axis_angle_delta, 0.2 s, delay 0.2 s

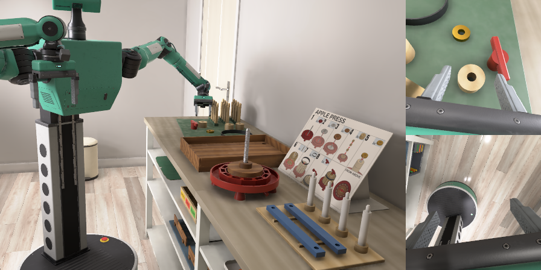R 463 -327 322, 0 0 -100, 0 -100 0, 110. L 104 779 86, 50 -54 -68, -73 -68 0, 68. Base. Camera 1496 -883 530, -62 74 -26, 76 65 5

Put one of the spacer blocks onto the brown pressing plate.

right position: 0.0 0.0 0.0; rotation: 0.74 -0.67 -0.05 0.1
left position: 1.2 -1.4 -4.2; rotation: 0.06 -0.78 0.62 0.8
